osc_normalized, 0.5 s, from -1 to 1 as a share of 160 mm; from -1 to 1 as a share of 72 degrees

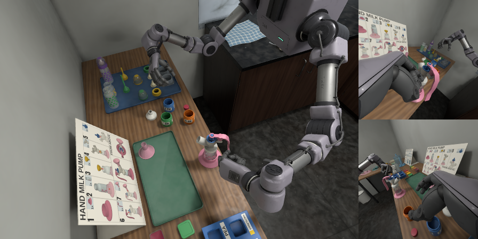R 576 -61 1045, -50 60 -63, 74 67 5, 56, tips 15 11 124, 24 82 125, 5 82 125, -14 82 121, -36 83 109. L 490 395 1007, -37 -75 -55, -87 48 -7, 0, tips 22 -44 80, 20 -48 124, 5 -44 74, -11 -40 66, -27 -38 59. Base. Camera 749 708 1733, -15 -59 -79, -94 34 -7

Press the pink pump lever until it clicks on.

[0.000, 0.000, 0.000, 0.000, 0.000, 0.000, -0.17, 0.000, 0.000, 0.000, 0.000, 0.000, 0.000, 0.000, 0.000, 0.000, 0.000, 0.000, 0.000, 0.000, 0.000, 0.000, 0.001, -0.061, 0.043, 0.090, -0.121, -0.005, 1.00, 0.000, 0.000, 0.000, 0.000, 0.000, 0.000, 0.000, 0.000, 0.000, 0.000, 0.000, 0.000, 0.000, 0.000, 0.000, 0.000, 0.000, 0.000]
